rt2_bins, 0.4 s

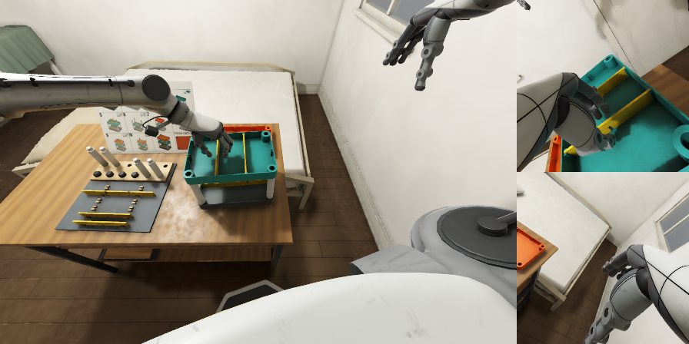R 443 -461 443, 0 0 -100, 95 -30 0, 104, tips 9 -10 133, 25 112 135, 6 113 135, -11 113 131. L 564 -18 196, -2 -9 -100, 26 96 -9, 33, tips 15 -26 134, 26 -76 135, 7 -76 135, -11 -43 71. Base. Head -17 52. Camera 127 -24 626, 59 -18 -79, -30 -95 0

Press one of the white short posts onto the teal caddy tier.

0 128 128 128 128 128 128 0 128 128 128 128 128 128 128 128 128 128 128 128 140 154 163 131 129 154 173 128 128 128 128 128 128 128 128 128 128 128 128 128 128 128 128 128
